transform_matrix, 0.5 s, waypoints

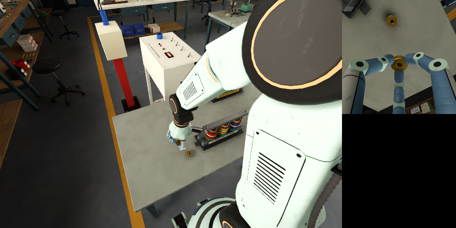R 319 9 137, 0 1 -100, -33 94 1, 22, tips 0 -18 146, 17 9 146, -17 10 146. Base. Camera 43 178 709, 59 -27 -76, -42 -91 0
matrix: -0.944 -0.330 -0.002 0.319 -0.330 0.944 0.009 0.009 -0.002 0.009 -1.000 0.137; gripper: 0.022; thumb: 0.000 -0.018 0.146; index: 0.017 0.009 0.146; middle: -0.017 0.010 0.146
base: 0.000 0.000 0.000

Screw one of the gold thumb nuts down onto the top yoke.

matrix: -0.796 -0.605 -0.001 0.333 -0.605 0.796 0.005 -0.101 -0.002 0.005 -1.000 0.187; gripper: 0.008; thumb: 0.000 -0.006 0.141; index: 0.003 0.001 0.138; middle: -0.002 0.001 0.138
